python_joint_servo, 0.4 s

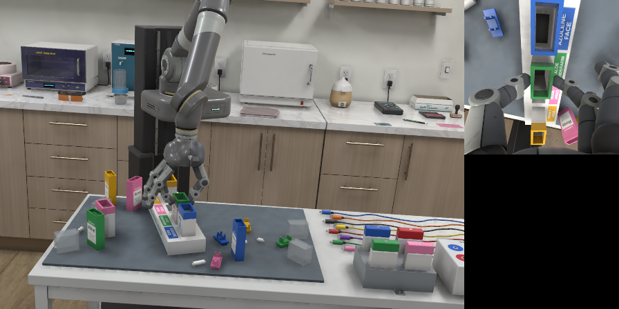R joints 2 41 -28 109 16 41 47, 530 -224 118, -1 -5 -100, -23 -97 5, 33, tips 0 -30 176, 30 94 176, 0 27 178, -30 94 176. Torso joints 891. Base. Camera 1775 -869 697, -80 52 -30, 53 85 6
arm.servo_j([0.028, 0.714, -0.483, 1.903, 0.278, 0.723, 0.826])
arm.gripper.move(0.033)
arm.move_thumb(0.000, -0.030, 0.176)
arm.move_index(0.030, 0.094, 0.176)
arm.move_middle(0.000, 0.027, 0.178)
arm.move_ring(-0.030, 0.094, 0.176)
torso.move(0.891)
base.move(0.000, 0.000, 0.000)

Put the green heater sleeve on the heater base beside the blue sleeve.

arm.servo_j([0.014, 0.633, -0.533, 1.897, 0.193, 0.826, 0.806])
arm.gripper.move(0.052)
arm.move_thumb(0.000, -0.039, 0.176)
arm.move_index(0.030, 0.110, 0.168)
arm.move_middle(0.000, 0.037, 0.178)
arm.move_ring(-0.030, 0.110, 0.168)
